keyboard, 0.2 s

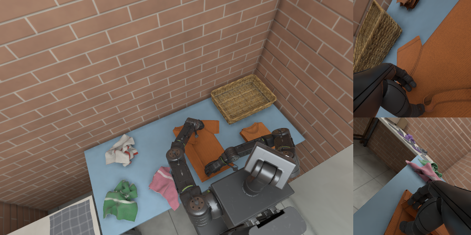R 129 1297 371, -18 98 -8, -89 -20 -40, 33, tips 13 17 104, 18 62 106, 3 62 105, -10 63 102, -23 64 92. L 54 1293 686, -28 95 11, -85 -19 -49, 33, tips 12 -17 104, 18 -62 105, 4 -62 105, -11 -63 102, -23 -64 91. Base. Camera 1328, -6 85 52, 100 7 0

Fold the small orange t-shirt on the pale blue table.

R> d23 r20 w15 i2 e1 l4 L> d4 r20 s3 l5
